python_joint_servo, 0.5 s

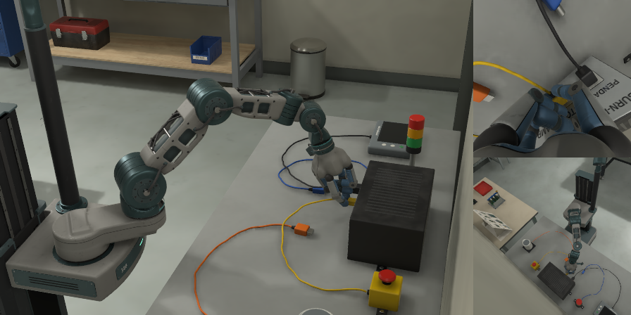R joints -32 -5 41 75 21 45 24, 686 344 902, 38 -3 -92, 92 -7 38, 0, tips 0 22 128, 11 0 157, 0 -18 95, -13 0 158. Torso joints 546. Base. Camera 821 -1149 1902, -25 83 -50, 96 26 -4
arm.servo_j([-0.565, -0.086, 0.708, 1.315, 0.364, 0.783, 0.420])
arm.gripper.move(0.000)
arm.move_thumb(0.000, 0.022, 0.128)
arm.move_index(0.011, 0.000, 0.157)
arm.move_middle(0.000, -0.018, 0.095)
arm.move_ring(-0.013, 0.000, 0.158)
torso.move(0.546)
base.move(0.000, 0.000, 0.000)

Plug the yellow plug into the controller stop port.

arm.servo_j([-0.570, -0.092, 0.670, 1.381, 0.364, 0.742, 0.443])
arm.move_thumb(0.000, 0.028, 0.120)
arm.move_index(0.005, 0.000, 0.157)
arm.move_middle(0.000, -0.023, 0.095)
arm.move_ring(-0.005, 0.000, 0.156)
base.move(0.001, 0.000, -0.004)
